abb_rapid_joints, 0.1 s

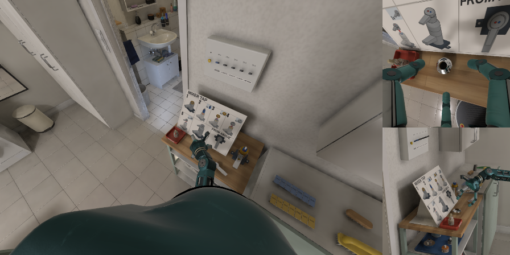R joints -11 -6 105 48 -39 110, 499 148 970, 56 19 -81, -46 -74 -49, 97, tips 0 -57 152, 49 28 152, -49 29 152. Torso joints 825. Base. Camera 98 29 1712, 55 23 -80, 39 -92 0
MoveAbsJ [-11.2,-6.1,104.8,48.0,-39.2,110.0], vmax, fine, tool0;
g_MoveTo 97.3;
Set_thumb [0.0,-57.1,152.2];
Set_index [49.2,28.4,152.1];
Set_middle [-49.4,28.5,152.4];
Set_torso [825.0];
Set_base [0.0,0.0,0.0];

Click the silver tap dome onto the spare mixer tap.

MoveAbsJ [-12.3,-5.8,104.0,49.3,-39.8,108.3], vmax, fine, tool0;
g_MoveTo 97.8;
Set_thumb [0.0,-57.2,152.2];
Set_index [49.2,28.9,152.1];
Set_middle [-49.5,29.1,152.4];
Set_base [0.1,0.0,0.0];
